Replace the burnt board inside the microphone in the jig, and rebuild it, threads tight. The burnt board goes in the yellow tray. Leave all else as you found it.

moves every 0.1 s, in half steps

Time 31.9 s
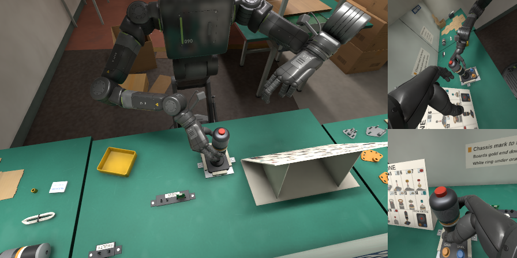C554 R520650340571571499498500400063t515508625i524586625m506586625r490540565l478539559e411626391 L565603361500600500591500542076t515498624i523408625m506408625r490460566l478461559e616605419

R502498508501588502500l501500500
R503498510500598500500e620568507
R506498511498596501500e633550503
R505498509498584501500t500504500i500495500m500495500e629532502
R505498509501572502500e616518502
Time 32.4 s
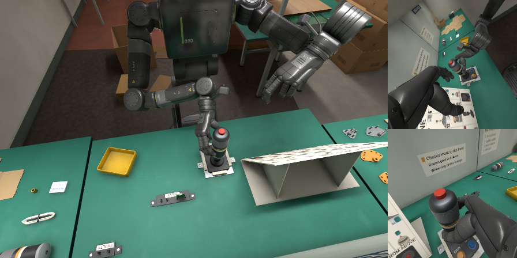C554 R520649340550570449428500430059t515509625i524583625m506583625r490540566l479539559e438641394 L565603361500600500591500542076t515498624i523408625m506408625r490460566l478461559e616604419

R504500507501554502500t500504500i500495500m500495500
R501500504501536502500t500504500i500495500m500495500
R499500503t500504500i500495500m500495500
R496498501500496500500t500499500i500495500m500501500
R496498499500476500500t500510499m500497499r500500499l500500499
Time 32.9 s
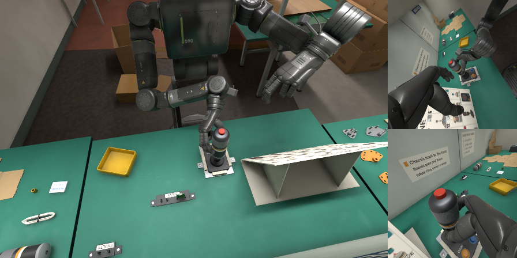C554 R520649340540570441417500444053t515511625i524579626m506580625r490540566l479539559e450642395 L565603361500600500591500542076t515498624i523408625m506408625r490460566l478461559e616605419

R495500497500460500500t501521497i499491499m500491498r500500497l500500497
R494500496500442500500t502530494i498487498m500486497e408486494
R492498494500426500500r500500497
R491500492501412502500t502530493i498484497m499485496r500500497l501501498
R495500491503400501500i499484497l501501498e371438491
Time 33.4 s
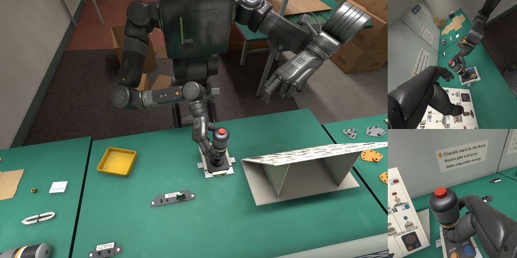C554 R520650340565571475465499406049t516515624i524578625m506578625r491540562l479540556e426638394 L565603361500600500591500542076t515498624i523408625m506408625r490460566l478461559e616604419

R495500491502406499500r500500497l500501498e393424486
R496500495501422497500m500485497r499500497l500500498e427428484
R499500496501436497500
R501500497502440499500r500501497l500500498
R501500497500444500500
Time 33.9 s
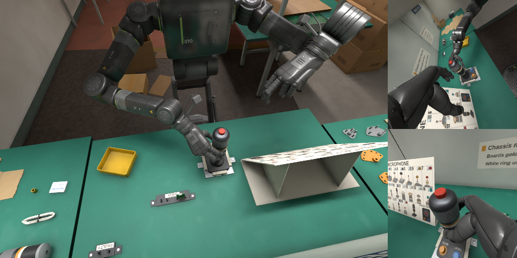C554 R520649339568571520528500404049t515515624i524579625m506579625r490541558l479541553e409620389 L565603360500600500591500542076t515498624i523408625m506408625r490460566l478461559e616605419

R501500496500448500500
R501500496500450500500i498483497r499501499l500501499
R501498496500450500500
R503498495500444500500e560528485
R504498494500430500500r500502499
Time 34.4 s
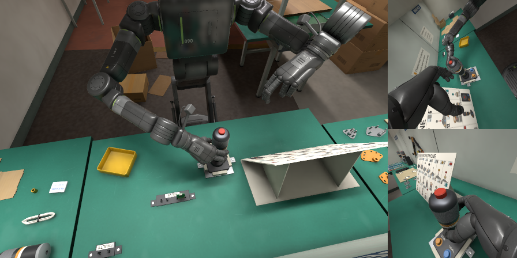C554 R520649338551571548568500427049t516515624i524578625m506579625r490542557l478542552e416616383 L565603361500600500591500542076t515498624i523408625m506408625r490460566l478461559e616605419

R505498496502424499500
R506498498500430500500
R504498501500444500500t501518497i499490499m500491498
R503498501498462501500t500503500i500498500m500498500r500499500
R499496503500478500500t500499500i500501500m500501500
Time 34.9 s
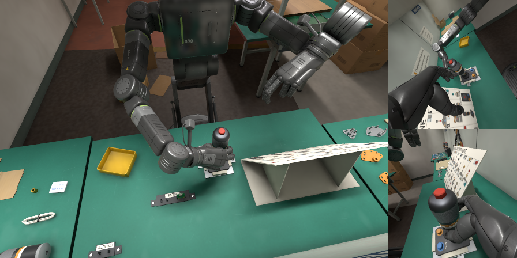C554 R521649338523571567595500468051t515513625i524579626m506579625r490543556l478542551e443613376 L565603360500600500591500542076t515498624i523408625m506408625r490460566l478461559e616604419

R497496503500490500500t500499500i500502500m500502500
R497498503t500499500i500502500m500502500
Rt501498500i500502500m500502500
Rt500493500i500507500m500507500r500499502l500499501
Rt500495500i500506500m500507500r500499504l501497503
Ri500503500m500504500l501498505
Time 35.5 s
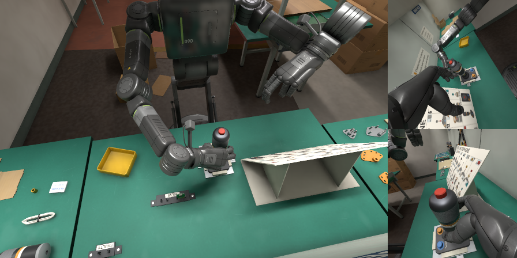C554 R520649338521570568596500471064t515508625i524586626m506587625r490541558l478540553e446612376 L565603361500600500591500542076t515498624i523408625m506408625r490460566l478461559e616605420

R499498503500504500500t500501500m500499500r500499506l500500504
R497498503500512500500t500501500r500499505l500500503
R492500502500526500500r500499505
R490500503498542501500r500500502l500500502
R489500506498558501500r500500502
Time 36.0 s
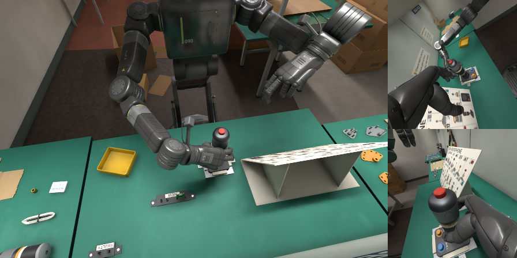C554 R520650338531571563589501455063t515508625i524586626m506586625r490540565l478539558e435616378 L565603360500600500591500542076t515498624i523408625m506408625r490460566l478461559e616605419

R488498508500574500500l501500502e379512537
R491498511499576498500l501500501
R495496512499564498500
R499496511501554497500e451490518
R501496508501552497500e470510518
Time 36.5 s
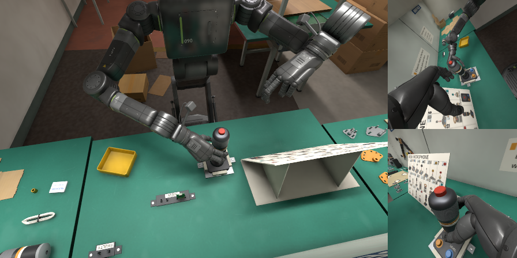C554 R519650339561571535549500413063t515508625i524586626m506586625r490540566l479539559e411615385 L565603361500600500591500542076t515498624i523408625m506408625r490460566l478461559e616604420

R499498509502552499500e485532524
R499498509500556500500
R498496507500560500500
R498498507500560500500
R501498508498572501500
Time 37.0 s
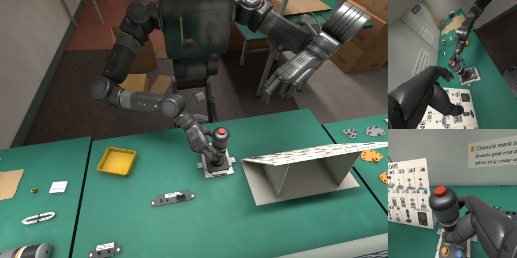C554 R520650340570571502503501400063t515508625i524586626m506586625r490540566l479539559e412627392 L565603361500600500591500542076t515498624i523408625m506408625r490460566l478461559e616604419

R503500510498590501500e590574513
R506498511500598500500e620566507
R506496511500596500500e635550503
R505498509500584500500t500504500i500496500m500495500e631532502
R505500509501570502500e613516504
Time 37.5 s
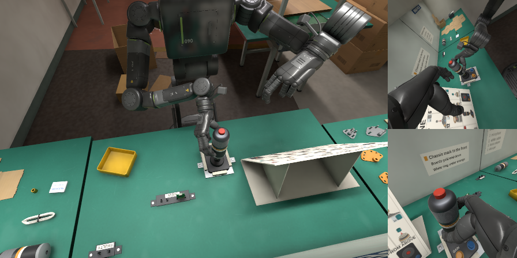C554 R520649340552570452432501427062t515509625i524585626m506585625r490540566l479539559e439642394 L565604361500600500591500542076t515498624i523408625m506408625r490460566l478461559e616605419

R504500505501552502500t500504500i500496500m500495500e587504503
R502500506501534502500t500504500i500495500m500495500
R499500503501514502500t500504500i500495500m500495500
R498500501501494502500t500499500i500495500m500499500
R496498499500474500500t500505499i499497499m500497499
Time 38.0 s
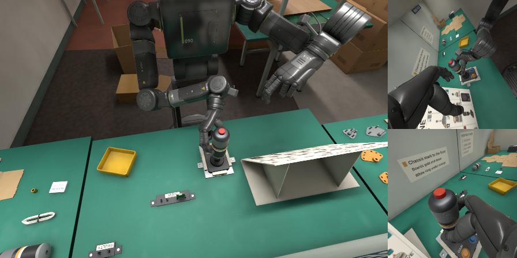C554 R520649340538571441416500446052t515512625i524579626m506579626r490540566l479539559e450642395 L565603361500600500591500542076t515498624i523408625m506408625r490460566l478461559e616604419

R493500498500456500500t501517498i499493499m500492498r500500497l500500498
R492498496500440500500t501528495i499488498m500487497e403488493
R492498494500424500500t501529494i499486498m500486497r500500497l501500497
R493498492500410500500t501530493i499485497m499485496r500500497e370456494
R495500491502400499500r500500497l501501498e371436491
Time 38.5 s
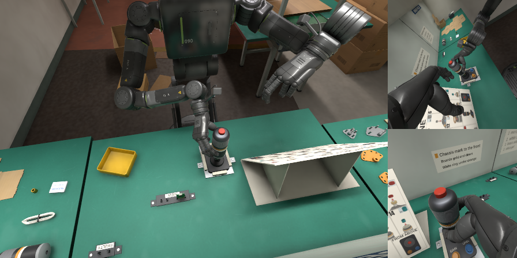C554 R520650340564571471459500409049t516515624i524578625m506579625r490540563l479539556e425638394 L565603361500600500591500542076t515498624i523408625m506408625r490460566l478461559e616605419

R496498493502408499500m499484496r500500497l500500498e399426486
R496498495501424497500i498485498r500500497l500500498e432430484
R499498496499438498500
R499500498500440500500m500484496r500501497l500501498
R499500498500444500500
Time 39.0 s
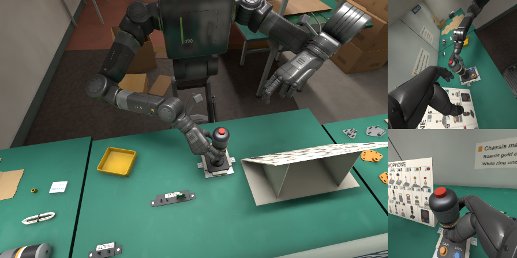C554 R520649339568571517524500403049t516516624i524579625m506579625r491540559l479540553e409620389 L565603360500600500591500542076t515498624i523408625m506408625r490460566l478461559e616605419

R499500496502448499500
R501498496502450499500t500528494r499501499l500501499
R503498495500448500500
R503498495500442500500e566528483
R504498494500428500500r500501499l500500499
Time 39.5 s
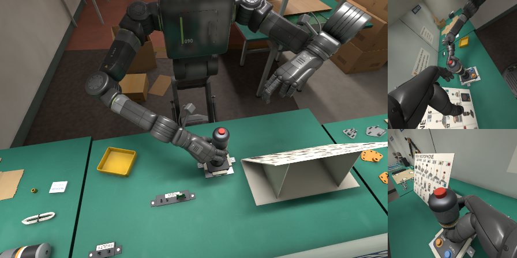C554 R520649338554571546565500424049t515515624i524579625m506579625r490541557l478542552e417616383 L565603361500600500591500542076t515498624i523408625m506408625r490460566l478461559e616604420

R505498496500422500500
R506498498500430500500
R504498501500448500500t500515498i499492499m500492498
R501496502499464498500t500501500i500501500m500500501l500500501
Rt500499500m500501500r500499501
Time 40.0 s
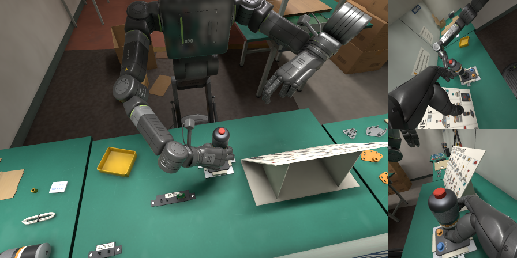C554 R521649338523570567594500467050t515514625i524579625m506579625r490542556l478541551e443613376 L565604360500600500591500542076t515498624i523408625m506408625r490460566l478461559e616604420

R495498504498504501500t500499500i500502500m500502500
R493498504499524503500t500499500i500502500m500502500
R491500505500542500500t501498500i500503500m500503500
R489500506500558500500t500494500i500507500m500507500r500500502l500500501
R489500506500574500500t500495500i500505500m500506500r500498503l501497503e381514536
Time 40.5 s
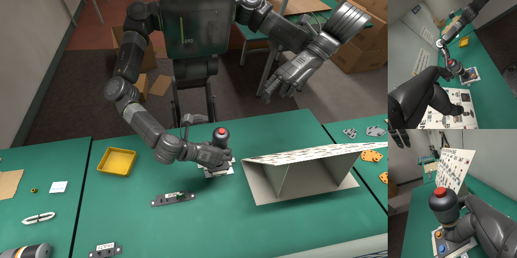C554 R520650338538571559584501445058t515511625i524584625m506584626r490541558l478541552e429617380 L565603361500600500591500542076t515498624i523408625m506408625r490460566l478461559e616604420

R492498509500576500500i500502500m500502500r500499506l501498504
R493496511499566498500r500500504l500499502
R497494511499556498500t500501500r500500503l500500502e450492520
R499496511501554497500t500501500r500500502e469512521
R501498510502554499500r500500502l501500502e487534523
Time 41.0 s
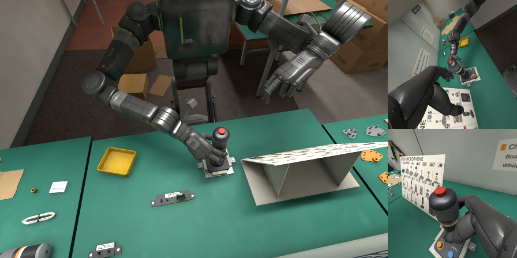C554 R520650339564571529541500409063t515508625i524586625m506586626r490540563l478539556e410617387 L565603361500600500591500542076t515498624i523408625m506408625r490460566l478461559e616605419

R498498507500556500500r500500502
R498496507500558500500r500500502l501500502
R498498507500562500500l500500502
R501498508500574500500
R502500508498590501500l500500501e595574514
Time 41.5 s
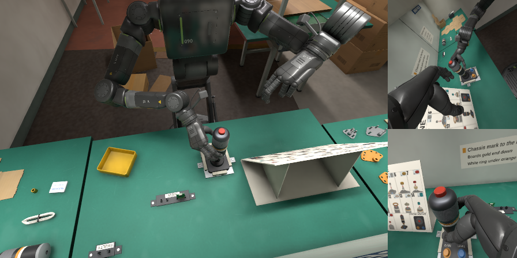C554 R520649340570571492488501401063t515508625i524586625m506586626r490540566l479539559e415631393 L565603361500600500591500542076t515498624i523408625m506408625r490460566l478461559e616605419

R505498509498598501500e623564509
R507496510498596501500i500499500m500499500e638548504
R505498509500582500500t500504500i500495500m500495500e629528502
R505502509501568502500e610516502
R502500506501550502500t500504500i500495500m500495500e583504503
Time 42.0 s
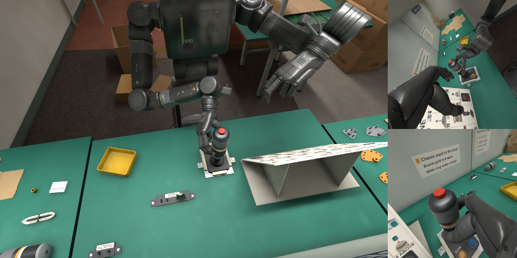C554 R520649340546570445423500436057t515511625i524582625m506583626r490540566l479539559e445642395 L565604361500600500591500542076t515498624i523408625m506408625r490460566l478461559e616605419

R502498506501532502500t500504500i500495500m500494500
R499498503500512500500i500495500m500494500
R498500501500494500500t500500499i500499500m500499500
R496500499500472500500t501512499i499495499m500494498r500501498l500500499
R493500498501454502500t501523496i499490498m500490496r500500497l500500497
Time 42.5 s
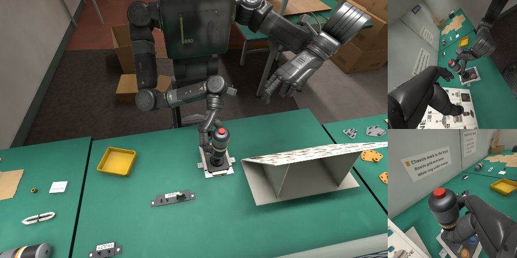C554 R520649340542570443420500441052t515512624i524579625m506579626r490540566l479539559e448643395 L565603361500600500591500542076t515498624i523408625m506408625r490460566l478461559e616604419

R492498494500438500500t502529494i499486498m500486496l501500497e399486495
R491498492500424500500t501528494r500500497e380472493
R493498492502410499500t501529494i499485498m500485497r500500497l501501498e370454494
R495500491502400499500l501501498e373436491
R496498493500408500500r500500497l500500498e401428486
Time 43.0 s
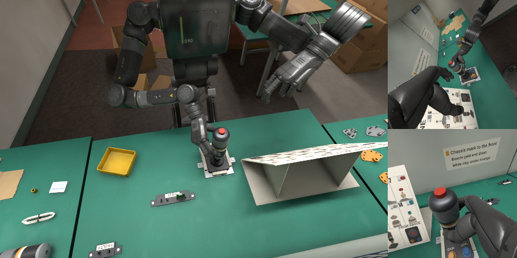C554 R520649340568571484477500403049t516514624i524578625m507578625r490540561l479540555e419634393 L565603361500600500591500542076t515498624i523408625m506408625r490460566l478461559e616604419

R498498494499426498500l500500498e436432483
R501498496501438497500
R501500497502442499500m499484496r500501497l500501498
R501500497500444500500
R501498496500446500500
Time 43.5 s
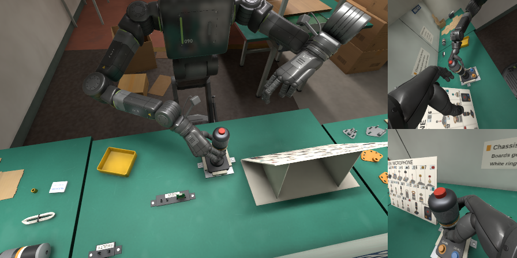C554 R520649339566571524534500406049t515515624i524578625m507579625r490541557l479541552e409617387 L565603360500600500591500542076t515498624i523408625m506408625r490460566l478461559e616604419

R501498496500448500500
R503498497500448500500i498484497r499501499l500501499e543510484
R503498497500438500500e572530481
R505498496500424500500
R506498498499424498500r500502499
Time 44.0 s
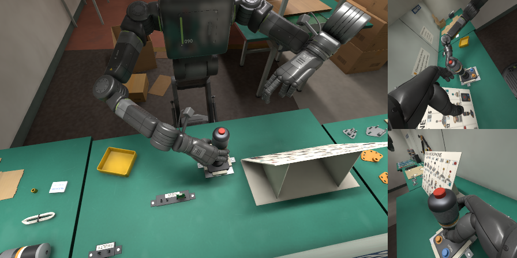C554 R520649338545571554576501436049t515514624i524578625m506578625r490542556l478542551e424618381 L565603361500600500591500542076t515498624i523408625m506408625r490460566l478461559e616605419

R506498500499432498500t501526495i498486498m500486497r500501500
R503498501500450500500t500512499i499494500m500494499
R501496504498468501500t501500500i500501500m500501500r500499500
R499496504498484501500t500499500m500501500r500499500
Rt500499500i500502500m500502500
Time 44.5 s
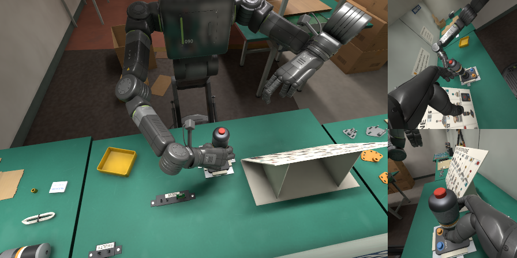C554 R521649338521571568595500470053t515512625i524580625m506580626r490542556l478542551e445612376 L565603360500600500591500542076t515498624i523408625m506408625r490460566l478461559e616605419

R497498503500498500500t500498500i500502500m500502500
Rt501497500i500504500m500503500
Rt500495500i500505500m500506500r500499504l500498504
Rt500497500m500505500r500499503l500499503
Ri500502500m500502500r500499507l501498506
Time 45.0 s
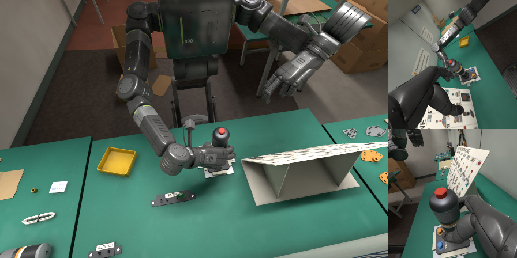C554 R521649339521570568596500471063t515508625i524585626m506586626r490541559l478540554e446612376 L565603361500600500591500542076t515498624i523408625m506408625r490460566l478461559e616605419

R496500501500508500500
R494498502500516500500l500500503
R492498502500532500500r500500502l500500502
R491498505498548501500r500500502l500500502
R490500507500566500500r500500502e383522534
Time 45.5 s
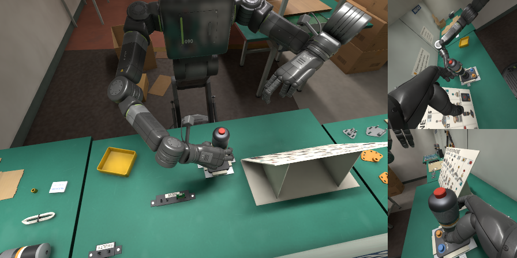C554 R520649338534571562587500451063t515508625i524586626m506586626r490540565l478539559e433617379 L565603360500600500591500542076t515498624i523408625m506408625r490460566l478461559e616605419

R488498508500578500500e382508538
R491496511500572500500e407492530
R497494511499560498500e436486523
R499498511501554497500e460500519
R499498509501554497500e476522523
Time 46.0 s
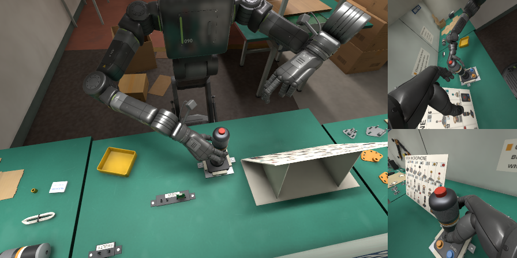C554 R519649339562571532546500411063t515508625i524586626m506586626r490540566l478539559e411616386 L565603361500600500591500542076t515498624i523408625m506408625r490460566l478461559e616604420

R499500509500556500500e492542526
R498496507500558500500
R500496506500560500500
R500498506500564500500
R502498508498580501500
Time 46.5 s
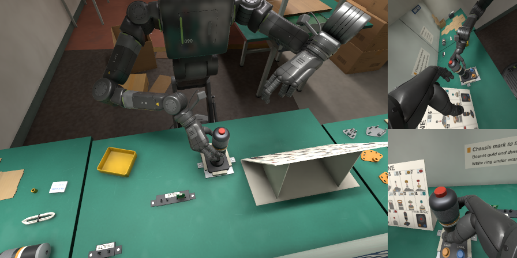C554 R520649340570571498497500400063t515508625i524586626m506586626r490540566l478539559e413630393 L565603361500600500591500542076t515498624i523408625m506408625r490460566l478461559e616605419

R503498510498596501500e607572512
R506496511500598500500e630558506
R506498511500590500500t500503500i500497500m500496500e635538503
R505500509500576500500t500505500i500495500m500495500e621522503
R504500507501562502500m500495500e602510503
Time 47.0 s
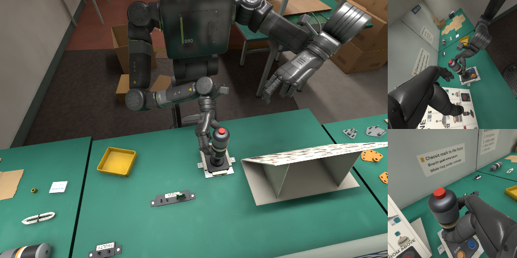C554 R520649340550570449428500431058t515510625i524583626m506583626r490540566l478539559e442643395 L565604361500600500591500542076t515498624i523408625m506408625r490460566l478461559e616605419

R502500506501544502500t500504500i500495500m500495500e574502501
R501500504501524502500t500504500i500495500m500495500
R499500503501504502500t500499500i500495500m500500499
R496498501500486500500t500505500i500497500m500497499
R495498497500466500500t501517498i499493499m500492498r500500498l500500498
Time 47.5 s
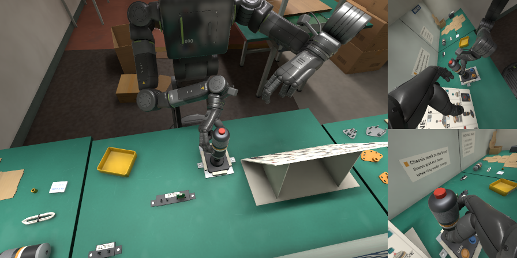C554 R520649340540570441417500444053t515512625i524579626m506580625r490540566l478539559e450643396 L565603361500600500591500542076t515498624i523408625m506408625r490460566l478461559e616605419

R492498496500448500500t502528495i499488498m500486497r500500497l501500497
R492498494500432500500t502529494i499486498m500486497e391482495
R493500492500418500500t502530493i499484497m500485496r500500497l501501497e374464493
R493500492500404500500r500500497e367446492
R495500491502400499500l500500498e381430490
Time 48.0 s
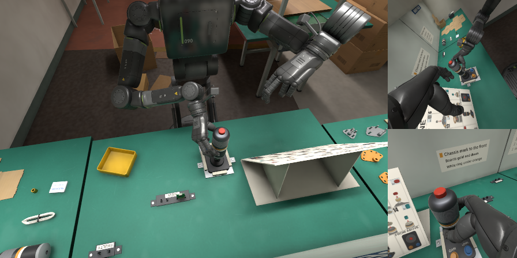C554 R520649340566571476466500406049t516515624i524578625m507578625r490540561l479540555e423637394 L565603361500600500591500542076t515498624i523408625m506408625r490460566l478461559e616605419

R498498492502414499500r500500497l500500498e415428483
R498498494499430498500e447432479
R501500497500438500500r500501497l500501498
R501498497502442499500
R501498497502444499500
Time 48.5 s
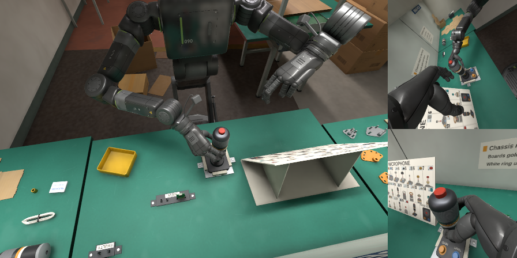C554 R520649339567571521530500404049t515515624i525579625m507579625r490541558l479541553e409619388 L565603360500600500591500542076t515498624i523408625m506408625r490460566l478461559e616605419

R501498496500448500500m499484496r500501499l500501498
R503498495500448500500
R503498495500442500500e560524483
R504498494500428500500i498484497r499501499
R505498496499422498500
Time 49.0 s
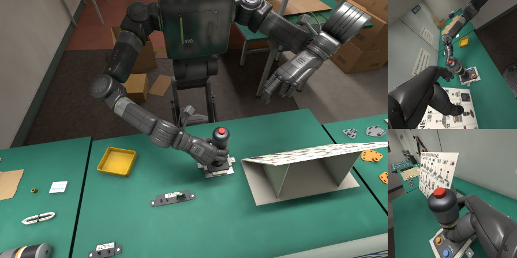C554 R520649338548571552573501431049t516515624i524578625m506578625r490542557l478542551e421618382 L565603361500600500591500542076t515498624i523408625m506408625r490460566l478461559e616605419

R506498498499428498500
R504496501499444498500t501518497i499490499m500490498
R503496501498462501500t500503500i500498500m500498500
R499496503498480501500t500499500i500501500m500501500
R497498503500500500500t500499500i500502500m500502500
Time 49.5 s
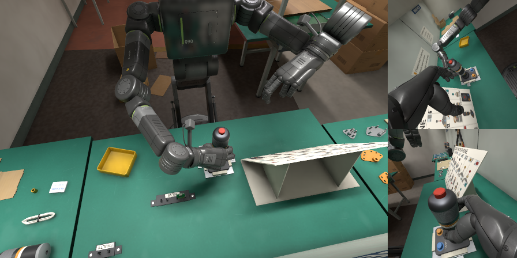C554 R521649338522571567595500469052t515513625i524579626m506579625r490542556l478542551e444613376 L565603360500600500591500542076t515498624i523408625m506408625r490460566l478461559e616605419

R493498504500518500500t500499500i500502500m500502500
R491498505500538500500t500498500i500502500m500502500
R489500506501556502500t500493500i500506500m500507500r501498502l500499502
R490500507501572502500t500495500r500499504l500499503e382518538
R490498509500578500500t500497500i500503500m500504500l501498506
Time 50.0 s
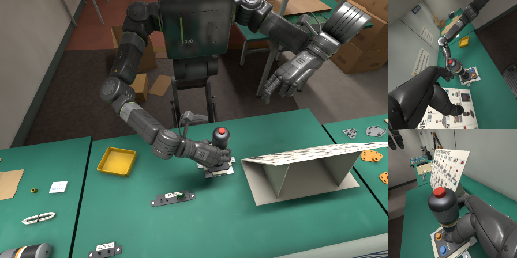C554 R520649338544571554577501436063t515507625i524585626m506586625r490541558l478541552e424618382 L565603361500600500591500542076t515498624i523408625m506408625r490460566l478461559e616605419

R493496511499568498500m500499500r500499506l500500504
R497498509499558498500t500501500r500499505l500500502
R499496509499554498500m500499500r500499505l500500502
R499498511502552499500r500500502
R499498511502554499500r500500502
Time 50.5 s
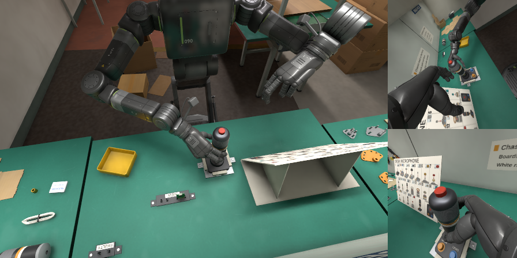C554 R520649339566571524534500406063t515508625i524586626m506586625r490540565l478540557e409616387 L565603360500600500591500542076t515498624i523408625m506408625r490460566l478461559e616605419

R498498507500558500500l500500502
R500496506497560499500
R500498506498568501500
R502498508500584500500l501499501
R503498510500596500500e616570507
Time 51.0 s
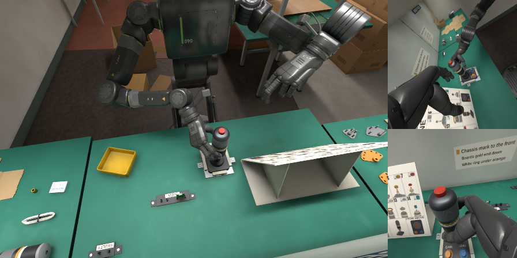C554 R520649340569571484477500403063t515508625i524586626m506586625r490540566l478540559e418633393 L565603361500600500591500542076t515498624i523408625m506408625r490460566l478461559e616605419

R506498511500598500500e635554501
R505498509500588500500t500504500i499495500m500495500e632534499
R505500509501572502500e616518502
R504500507501556502500t500504500i500495500m500495500
R501498504501538502500t500504500i500495500m500495500
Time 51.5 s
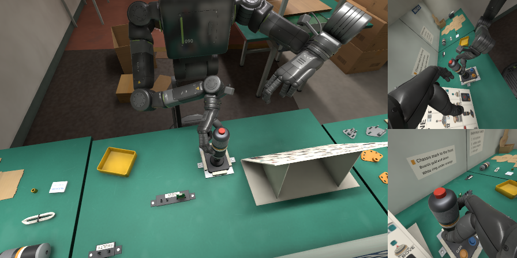C554 R520649340543570443420500440055t515511625i523581626m506581625r490540566l479539560e447641394 L565603361500600500591500542076t515498624i523408625m506408625r490460566l478461559e616604419

R499498503t500504500i500495500m500495500
R497498503500498500500t500499500i500499500m501500500
R496500501500480500500t501509499i500496499m500496499r500501499l500500499
R493500498500460500500t501520497i499491499m500491498r500500497l500500497
R492498496500442500500t502530494i499486498m499486497l501500497e410488493
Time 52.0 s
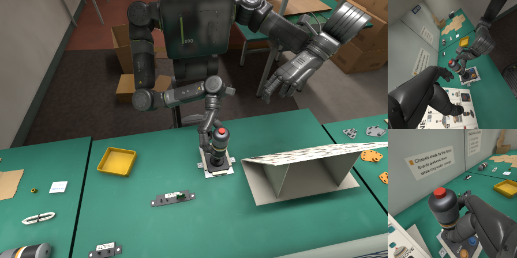C554 R520649340546571446423500436050t516514624i524579625m506579625r490540565l479539559e445641394 L565603361500600500591500542076t515498624i523408625m506408625r490460566l478461559e616605419

R492498494500428500500t501528494m499487497r500500497
R491498492500414500500t501530493i499484497m499485496r500500497l501501497e372458495
R493500492500402500500r500500497e368438494
R495500491502404499500r500500497e391426489
R496498493502418499500m500485496r500500497l500500498e424428487
